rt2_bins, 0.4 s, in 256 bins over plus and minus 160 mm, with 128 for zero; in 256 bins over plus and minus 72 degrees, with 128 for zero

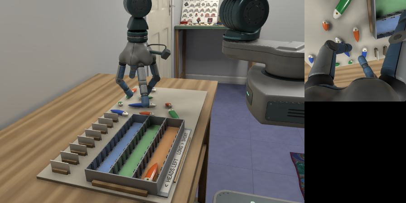R 503 93 84, 5 0 -100, 87 49 5, 30, tips 0 -25 157, 123 0 139, 0 24 157, -123 0 139. Base. Camera 235 796 370, 28 -88 -39, -96 -29 -4

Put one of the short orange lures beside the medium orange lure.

0 164 45 118 128 132 90 209 128 128 128 127 128 129 128 127 128 128 128 128 128 128 128
